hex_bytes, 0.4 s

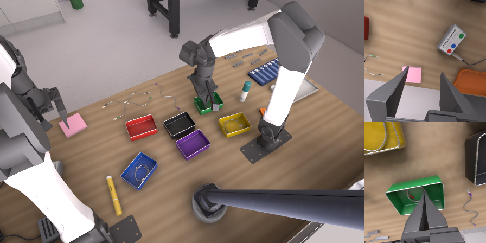R 95 630 523, -2 99 12, -93 2 -37, 1. L -379 531 332, 1 100 -3, -84 -1 -54, 75. Camera 646, 1 82 57, 100 -1 0

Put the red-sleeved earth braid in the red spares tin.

80C7C874B80685B7B0FFF80080080080080080000A
